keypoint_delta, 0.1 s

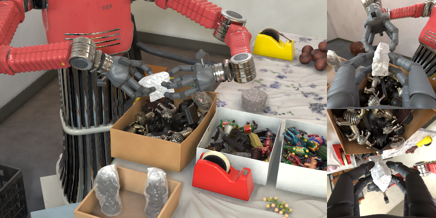R -34 790 1486, 79 55 25, -4 -37 93, 24, tips 20 -22 145, 18 18 146, -18 25 146, -18 -27 146. L 25 784 1479, -96 27 3, 1 -6 100, 28, tips 19 21 146, 18 -23 146, -18 -25 146, -18 23 146. Camera 1042, 1 51 86, 100 -2 0

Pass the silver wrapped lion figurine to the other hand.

R500499500500495514501505487t499530485i500459474m500455474r500546476 L499500500501501496501500505t500501500i500500501m500500501r500501501
